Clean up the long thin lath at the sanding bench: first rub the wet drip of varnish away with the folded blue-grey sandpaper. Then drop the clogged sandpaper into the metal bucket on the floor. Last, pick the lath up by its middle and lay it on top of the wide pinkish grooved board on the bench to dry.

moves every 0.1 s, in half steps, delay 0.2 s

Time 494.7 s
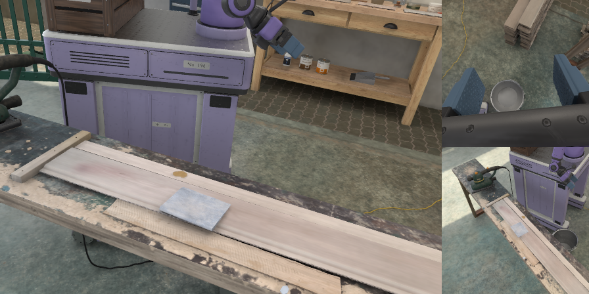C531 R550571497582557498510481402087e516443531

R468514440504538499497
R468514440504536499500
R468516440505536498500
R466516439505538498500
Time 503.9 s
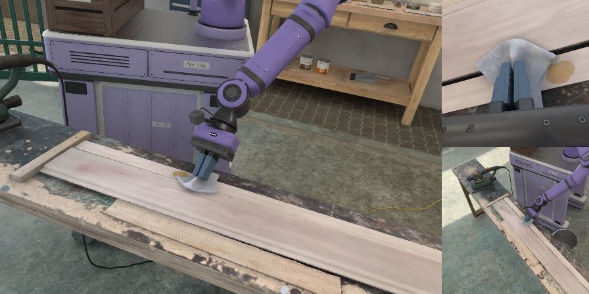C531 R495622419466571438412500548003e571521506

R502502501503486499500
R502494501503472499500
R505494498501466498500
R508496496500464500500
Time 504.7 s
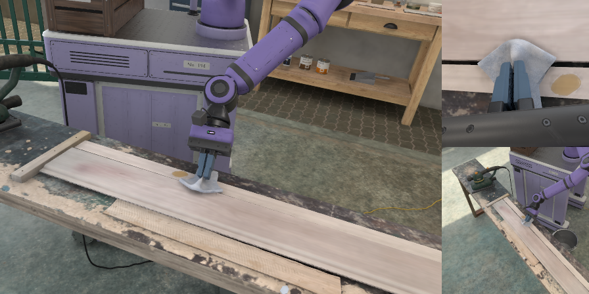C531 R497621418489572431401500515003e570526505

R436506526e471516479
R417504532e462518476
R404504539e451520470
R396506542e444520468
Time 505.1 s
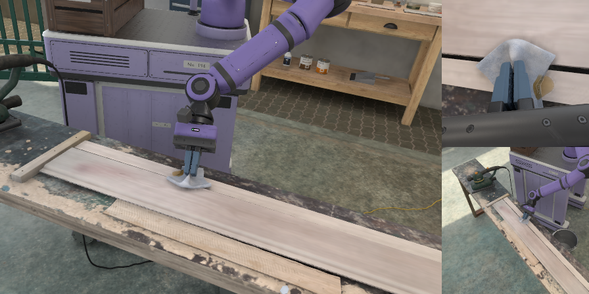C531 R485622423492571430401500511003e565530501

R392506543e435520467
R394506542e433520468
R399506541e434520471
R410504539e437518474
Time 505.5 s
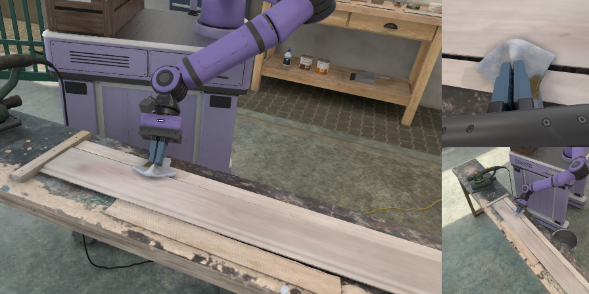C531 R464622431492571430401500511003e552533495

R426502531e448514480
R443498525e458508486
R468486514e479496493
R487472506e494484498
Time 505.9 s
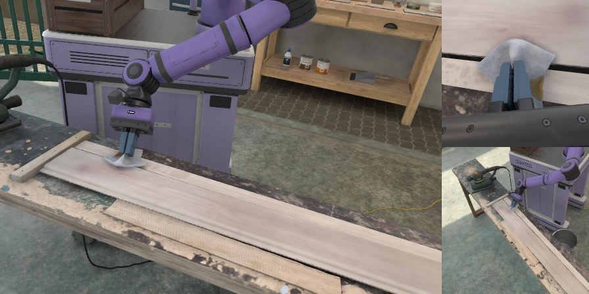C531 R449622437492571430401500511003e541535490

R490468503e498478499
R485472505e491482497
R480488510e485496495
R477504511e481510493
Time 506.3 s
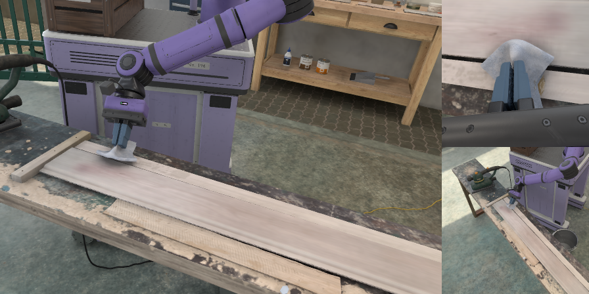C531 R446616438491572431401500512003e540531490

R483518507e483518494
R490526505e487522495
R495524502e492520497
R497518503e494516498
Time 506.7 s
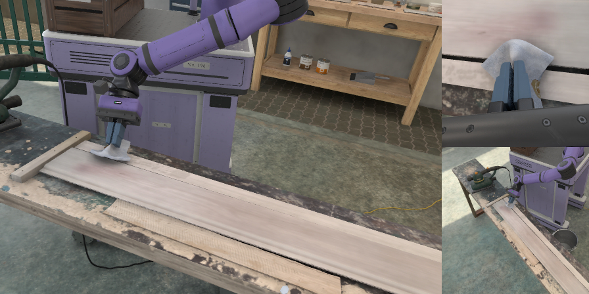C531 R442619440492572431401500512003e537535489

R489510507e491512497
R480506510e482510496
R475502512e479506495
R477498511e482504496
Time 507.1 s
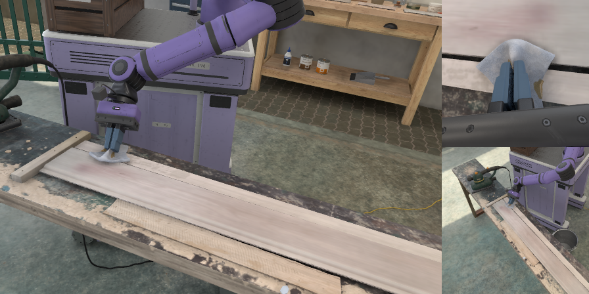C531 R441622440492571430401500512003e536537489

R494496504e498500499
R517496495e514496503
R534496487e527492507
R539498484e531494509
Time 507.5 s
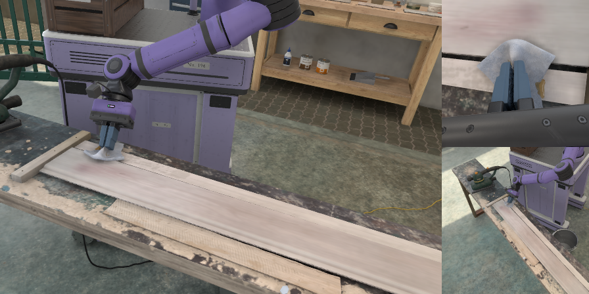C531 R440621441492572431401500512003e534537488

R536500487e529496508
R527502490e521500507
R505506498
R485508507
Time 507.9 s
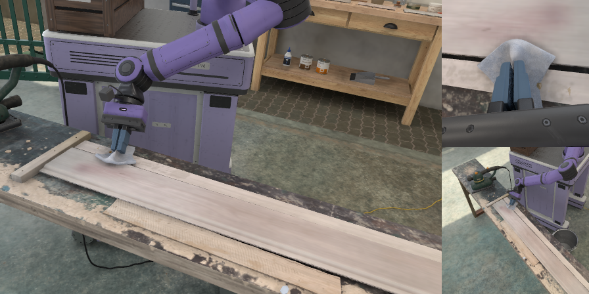C531 R447621438491572431401500512003e540535490

R469506515
R462504517
R462502517e473510493
R469498515e479508495
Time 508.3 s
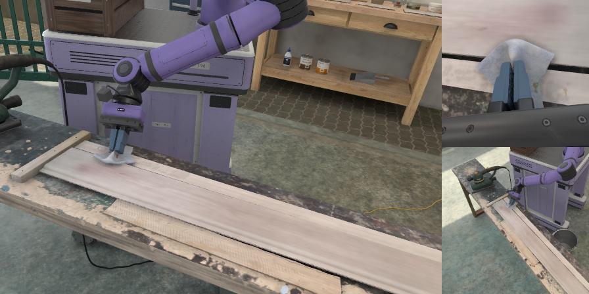C531 R443622439492571430401500512003e536536489

R482498509e486504497
Re494502498
hold
hold
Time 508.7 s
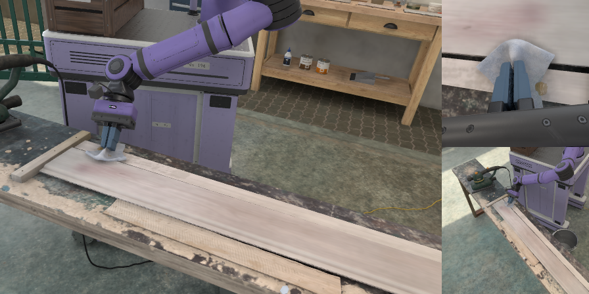C531 R439622441492572431401500512003e534537488

hold
hold
R495498502
hold
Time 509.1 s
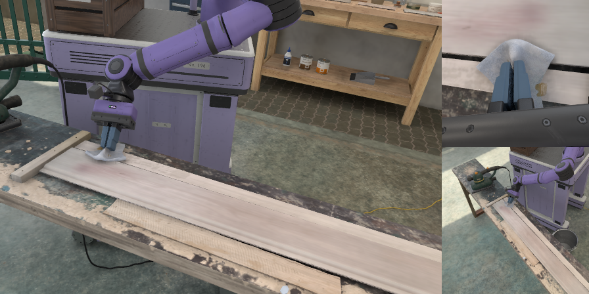C531 R439622441492572431401500512003e534537488

hold
R499492502
R502482501
R500470500500508500500
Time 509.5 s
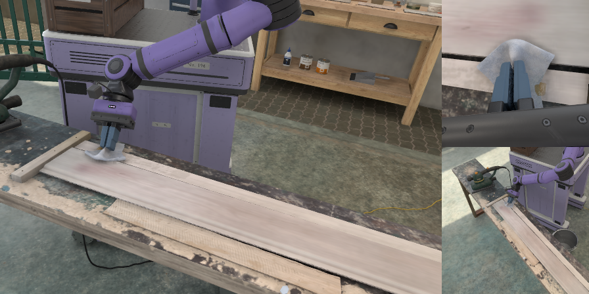C531 R439621441492572431401500512003e534536488

R497464501501516498500e517470506
R495466502501524498500
R492470504500530500500
R490478505500530500500
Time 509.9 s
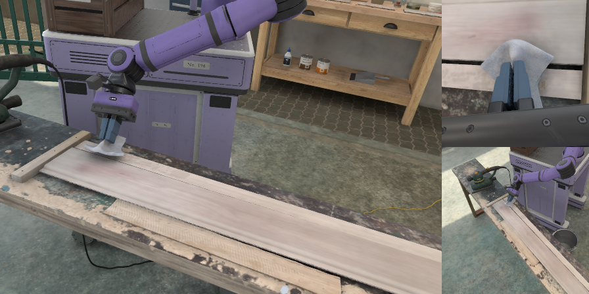C531 R439615441485572432403501522003e537530489

R490486505500526500500
R494494504500516500500
hold
R497498501
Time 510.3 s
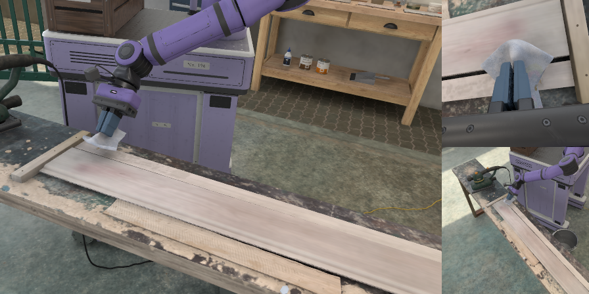C531 R437611442472572436408500540003e540525490

hold
hold
hold
R499498502
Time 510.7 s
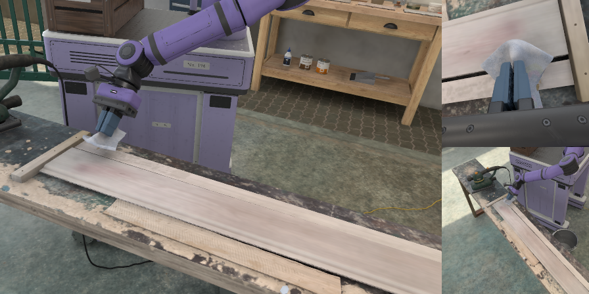C531 R437611442472572436408500540003e540525490

hold
R497498503
R484500509500496500500e491514497
R471502515500492500500
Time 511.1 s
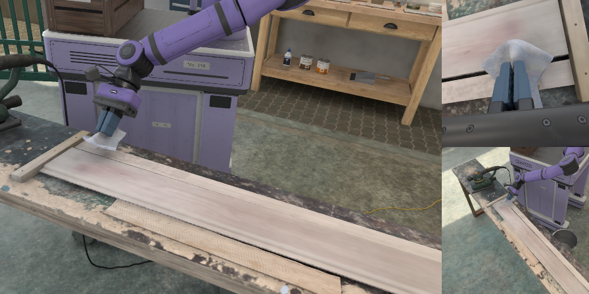C531 R437611442472572436408500540003e540525490

R459510520
R457520521
R465528515
R475530510e481534493
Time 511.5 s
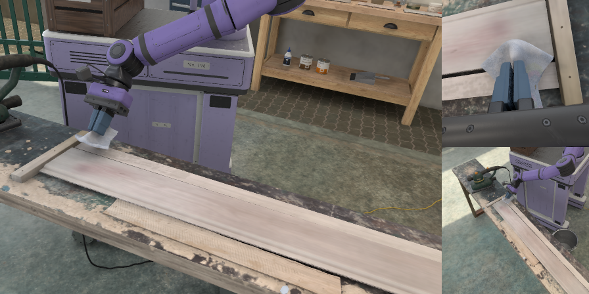C531 R429614445475572435407500537003e533529488

R487528506
R494524504
R495518502
R497512503
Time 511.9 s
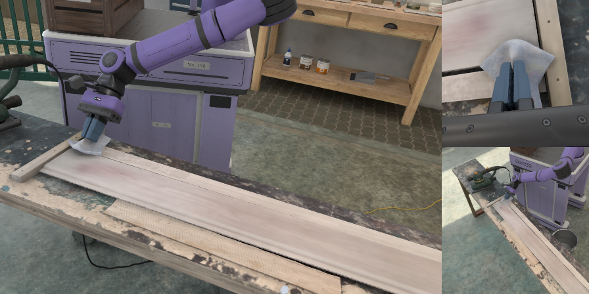C531 R426620446475572435407500537003e530535487

R499502502
R506498500
R522498493
R534498487
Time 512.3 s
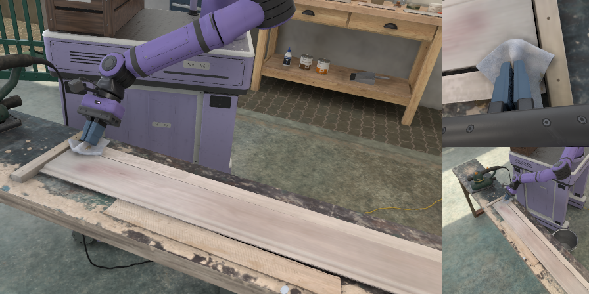C531 R426622446474572435407500537003e530536487

R539500486e535498508
R531502490
R509506499
R487504506
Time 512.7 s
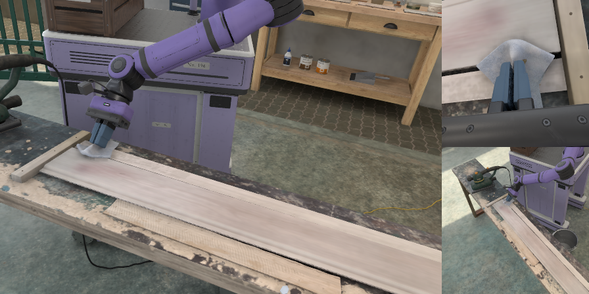C531 R433622444474572435407500537003e536535489

R477500511
R480496508
R500496500
R524498491
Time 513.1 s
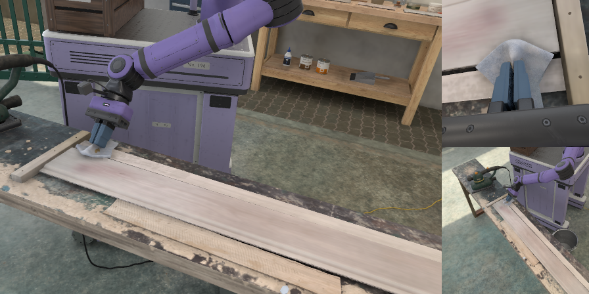C531 R431622445475572435407500537003e534535488

R541500485e537498511
R549498481e542498513
R553498480
R549498481
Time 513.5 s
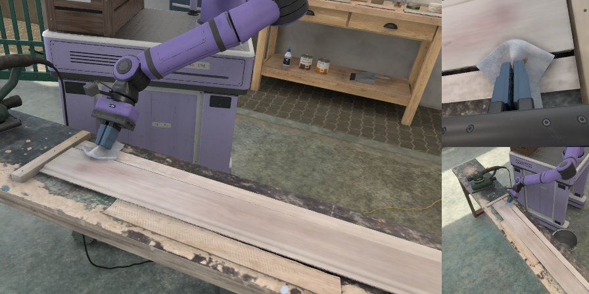C531 R439621442474572435407500537003e540534490

R539498484
R532496488
hold
hold
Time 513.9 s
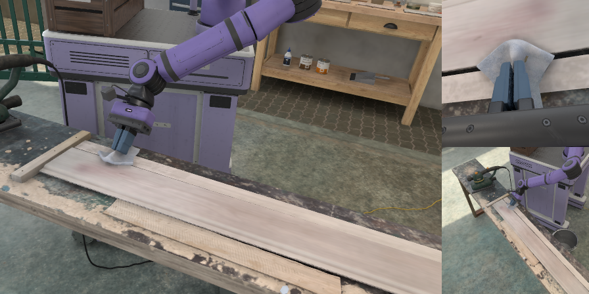C531 R448621438474572435407500537003e546531492

R499500502
hold
hold
hold
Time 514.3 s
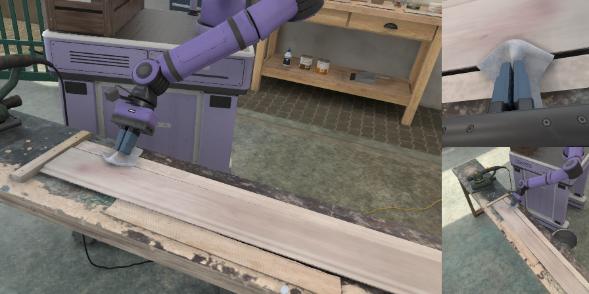C531 R448621438474572435407500537003e547531492

hold
hold
R495490509500504500500
R490480516500510500500
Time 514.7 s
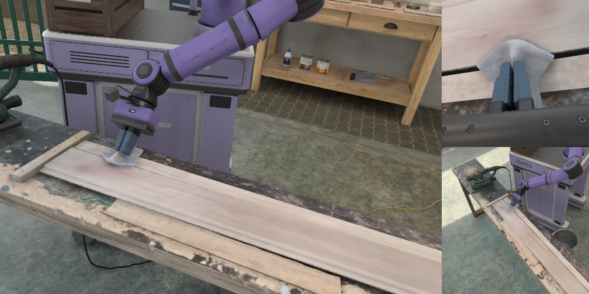C531 R448621438474572435407500537003e547531492

R484474526502516501500e509478505
R482474534504522501500
R477486541504526501500
R475496542504526501500
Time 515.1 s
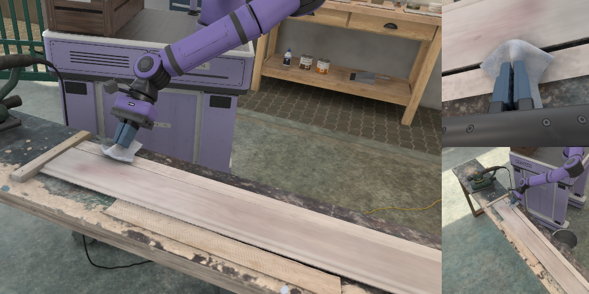C531 R446617443467572439412499547003e548526493

R474500544506526502500
R474502544506526502500
R474502544506526502500
R476502545506526502500
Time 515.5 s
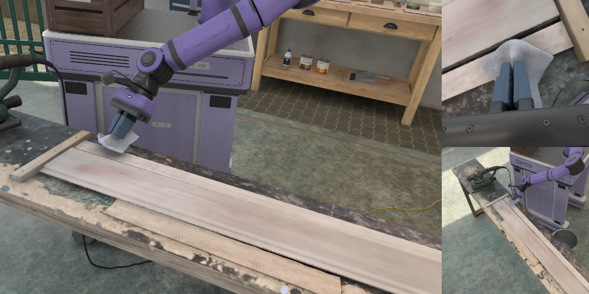C531 R441617452455574449423496563003e548523493

R477502543506524502500
R478504539506522502500
R483514530504518501500
R489524519502512501500
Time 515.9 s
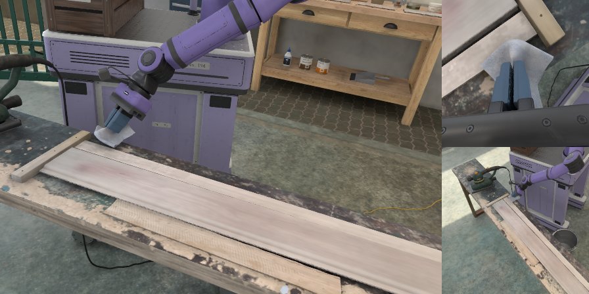C531 R436618461446575461435492576003e546519493

R492528510
R496524505500502500500
R497514503
hold
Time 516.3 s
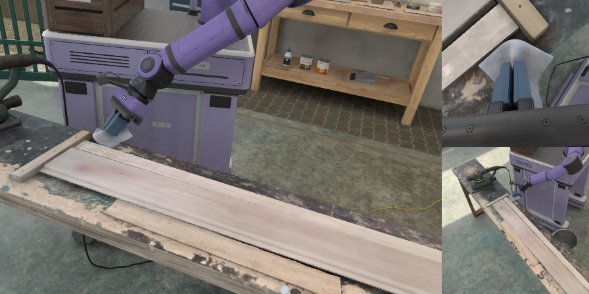C531 R434623463444575465440491579003e545524492

hold
hold
hold
R501490504500512500500
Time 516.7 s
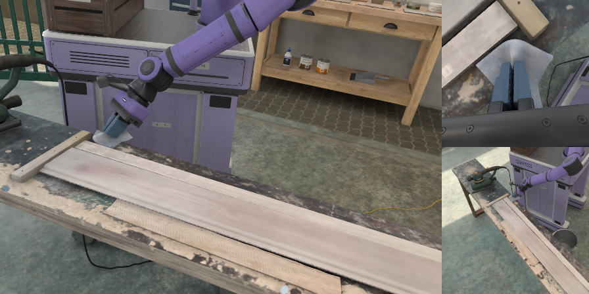C531 R434624463443575465440492579003e545524492

R501480509500524500500
R495478513502530501500e482446502
R488484515502536501500e469448498
R484490516500538500500e451444496
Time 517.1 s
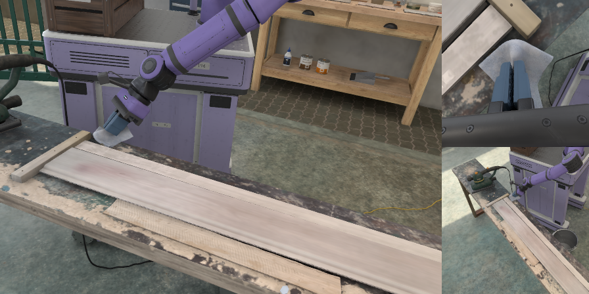C531 R434621465439575474452491587003e543517492

R480496514500538500500e434444494
R486504510501536498500
R492510506501536498500
R499514504500532500500e438474495
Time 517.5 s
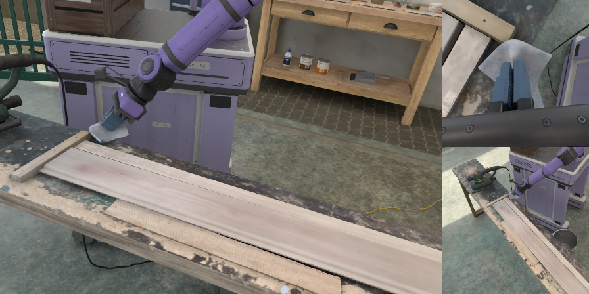C531 R431621468434575492478491597003e531506491

R502516501500524500500
R501510496501512498500
R500504494501502498500
R502500494500488500500
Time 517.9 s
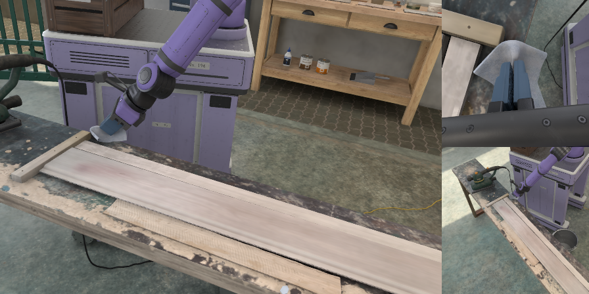C531 R431624468433574504495491599003e521502491

R508502494500474500500
R513502492498466499500
R518500491498464499500
R521500488500464500500
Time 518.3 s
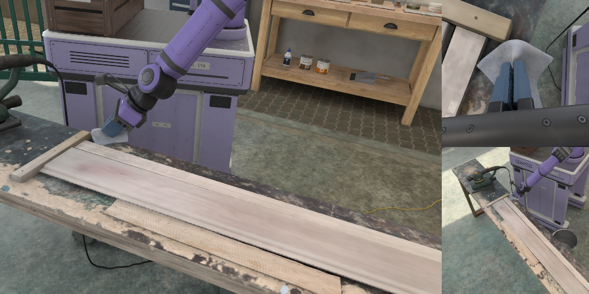C531 R433624466434575493480491598003e530507491

R522500486500464500500
R526500486500462500500
R529500483500464500500
R535500478500470500500
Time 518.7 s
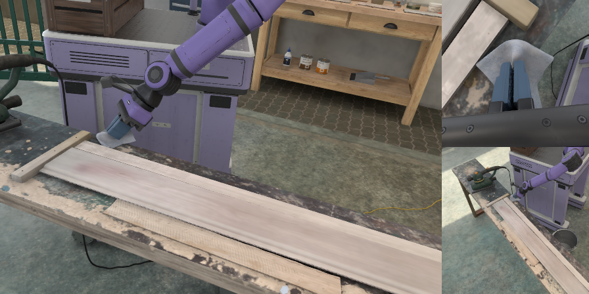C531 R438624462438575475454491588003e547521493

R542500477498478499500
R550500477498488499500
R555500477
R557500477500498500500
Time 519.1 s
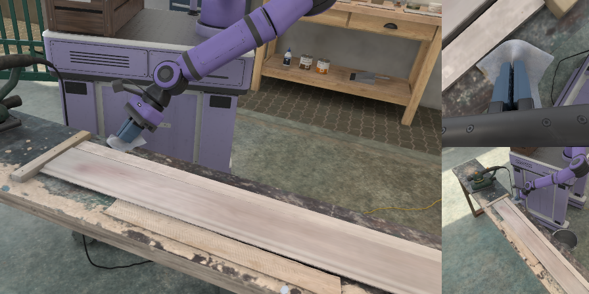C531 R447624457443575465440491580003e558527497

R557500477
R556500479
R552500480
R544498484
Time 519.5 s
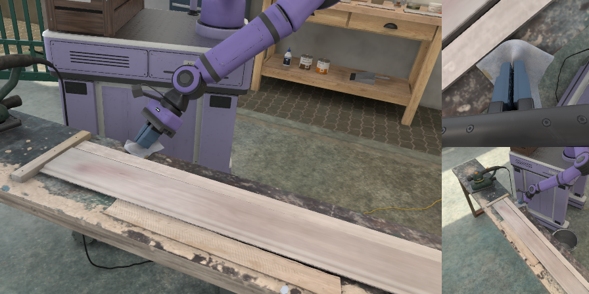C531 R459624452443574465440491579003e563522501

R536498487
R520500492
hold
hold
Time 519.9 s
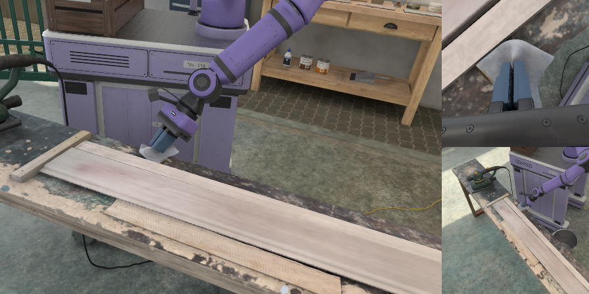C531 R467624449443574465440491579003e565518503

hold
hold
hold
hold
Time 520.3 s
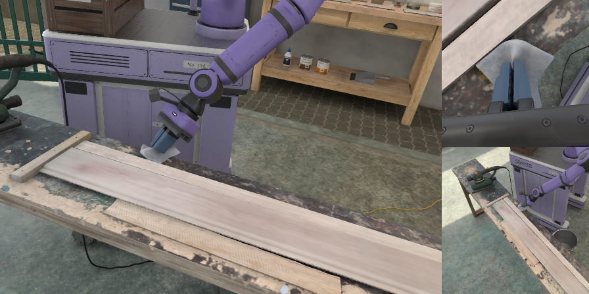C531 R467624449443574465440491579003e565517503

hold
hold
hold
hold
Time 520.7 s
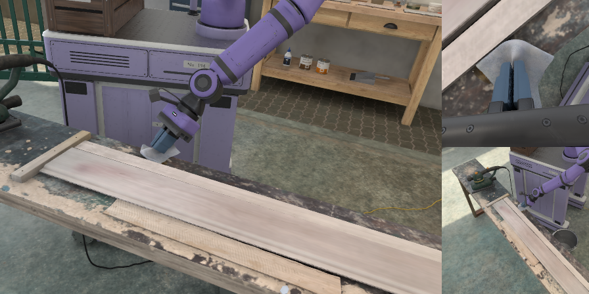C531 R467624449443574465440491579003e565517503

R514498496500504500500
R530498492500508500500
R545498486501508498500
R551498482501508498500
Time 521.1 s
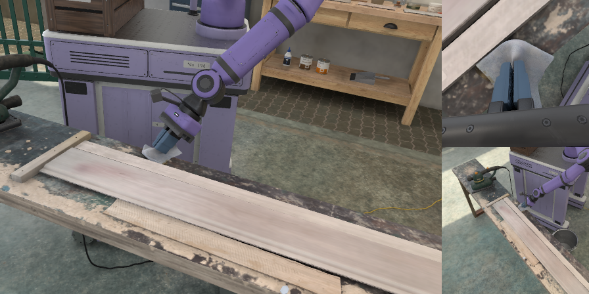C531 R471624448442574467442491581003e564514503

R556498479500508500500
R558498478
R558498478
R556498479
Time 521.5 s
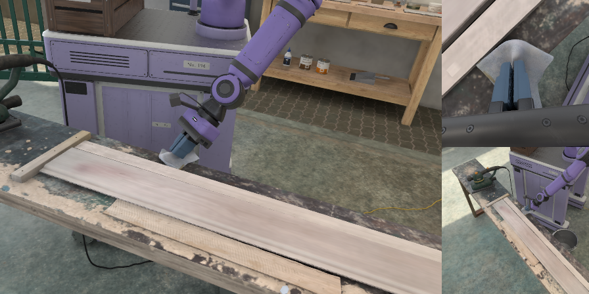C531 R483624444440574470447491584003e562506504

R554498479
R554498479
R557496477
R556496479
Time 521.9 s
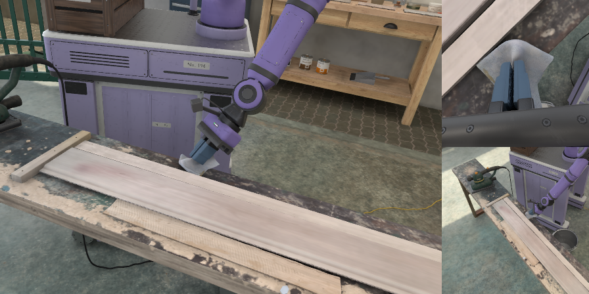C531 R495624439440574470447491584003e562503505

R553498480
R547498480
R538498483
R527496488498496499500
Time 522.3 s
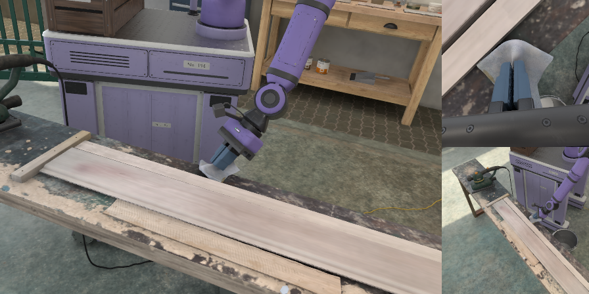C531 R507624434440575470446491584003e563502505

R511486498498492499500
R501476504500492500500
R503476503500494500500
R511484498500494500500
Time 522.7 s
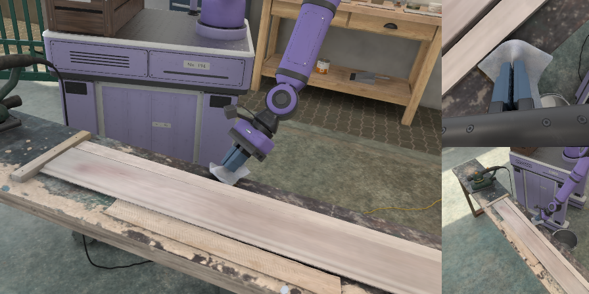C531 R511622433442574467443491582003e564500507

R517498493500494500500
R520510490
R515516493500498500500
R508516496
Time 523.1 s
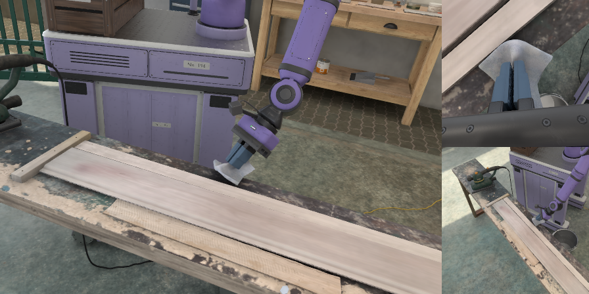C531 R515621431443574466440491580003e565500508

R496510501
R487504502
R474500508
R464498513
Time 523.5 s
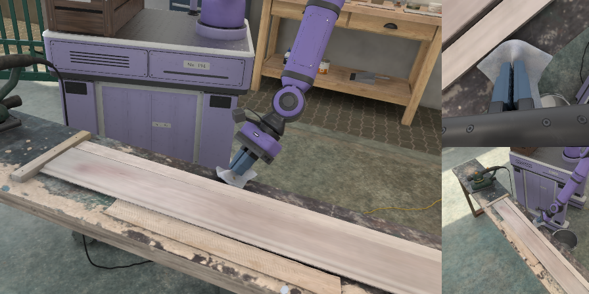C531 R515624431443574465440491579003e565503507

R457498519
R453498520
R452498521
R453498520
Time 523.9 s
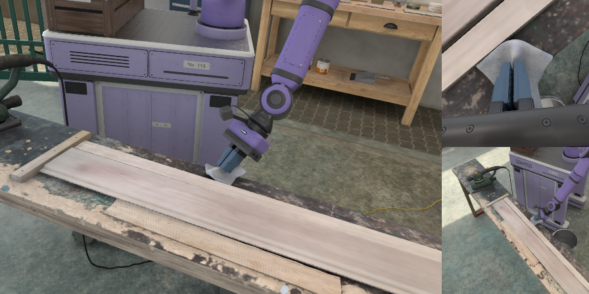C531 R506624434443574465440491579003e565503507

R458498517
R468500514
R482498509
hold
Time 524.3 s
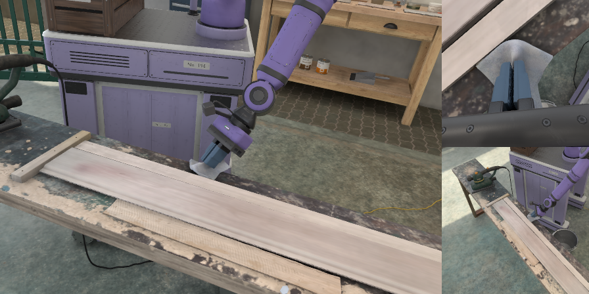C531 R498624437443574465440491579003e566505506

hold
hold
hold
hold
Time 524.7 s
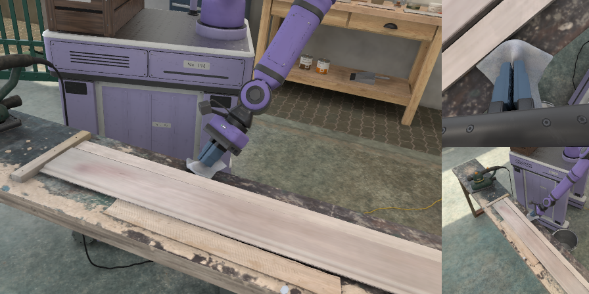C531 R497624437443574465440491579003e566505506

hold
R500498500
R510498495
R522498491
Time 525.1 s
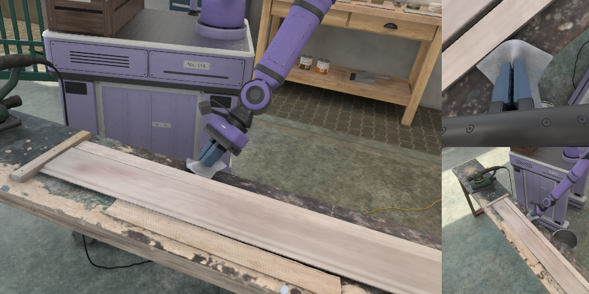C531 R497624437443574465440491579003e566505506

R529498489
R529498489
R511498498
R490498505
